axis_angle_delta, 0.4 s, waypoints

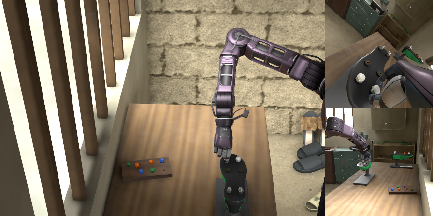R 448 -191 168, -1 0 -100, 63 78 0, 13, tips 13 22 104, 13 58 105, 6 37 62, -8 34 56, -18 33 50. Base. Camera 1427 904 1451, -44 -68 -59, -83 56 -3

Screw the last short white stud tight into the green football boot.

position: -0.1 -0.1 -0.1; rotation: 0.01 0.00 1.00 42.4; gripper: 1.2; thumb: 0.1 -0.1 0.0; index: 0.0 0.0 0.0; middle: -0.1 -0.1 0.0; little: 0.0 0.0 0.0
base: 0.0 0.0 0.0
